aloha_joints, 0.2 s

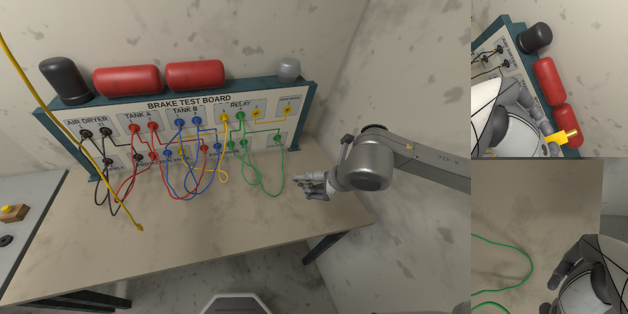R joints 35 73 -39 133 -116 75 -8, 465 -201 222, 44 70 -56, 0 -62 -78, 9, tips 17 33 122, 18 69 124, 7 47 80, -11 44 71. L joints 147 124 -104 126 -77 63 -41, 449 318 669, 65 -76 -9, -54 -54 65, 2, tips 18 -38 123, 19 -62 123, 7 -49 68, -11 -47 60. Torso joints 825. Base. Head -1 47. Camera 133 0 703, 68 -1 -73, -1 -100 0
[2.571, 2.160, -1.823, 2.193, -1.343, 1.094, -0.709, 0.01, 0.018, -0.038, 0.123, 0.019, -0.062, 0.123, 0.007, -0.049, 0.068, -0.011, -0.047, 0.060, 0.609, 1.266, -0.688, 2.324, -2.018, 1.305, -0.133, 0.09, 0.017, 0.033, 0.122, 0.018, 0.069, 0.124, 0.007, 0.047, 0.080, -0.011, 0.044, 0.071, 0.825, 0.000, 0.000, 0.000, -0.011, 0.821]

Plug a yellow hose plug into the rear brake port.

[2.571, 2.160, -1.822, 2.193, -1.342, 1.095, -0.709, 0.00, 0.023, -0.047, 0.119, 0.020, -0.052, 0.118, 0.007, -0.049, 0.068, -0.011, -0.047, 0.060, 0.609, 1.266, -0.688, 2.324, -2.018, 1.305, -0.133, 0.09, 0.017, 0.033, 0.122, 0.018, 0.069, 0.124, 0.007, 0.047, 0.080, -0.011, 0.044, 0.071, 0.825, 0.000, 0.000, 0.000, -0.011, 0.821]
